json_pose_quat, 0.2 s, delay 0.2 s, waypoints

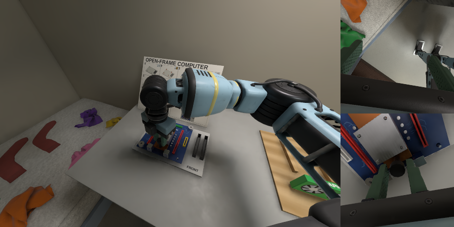R 484 -20 81, 0 0 -100, -75 -66 0, 30. L 358 460 102, -1 0 -100, 0 -100 0, 110. Base. Camera 220 -14 443, 74 -13 -66, -17 -99 0
{"right": {"position": [0.484, -0.020, 0.081], "rotation": [0.001, 0.911, -0.412, -0.001], "gripper": 0.030}, "left": {"position": [0.358, 0.460, 0.102], "rotation": [0.002, 1.000, 0.000, -0.004], "gripper": 0.110}, "base": [0.000, 0.000, 0.000]}

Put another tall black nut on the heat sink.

{"right": {"position": [0.490, -0.042, 0.111], "rotation": [0.001, 0.929, -0.371, -0.001]}, "left": {"position": [0.358, 0.460, 0.103], "rotation": [0.000, 1.000, 0.000, 0.000]}}
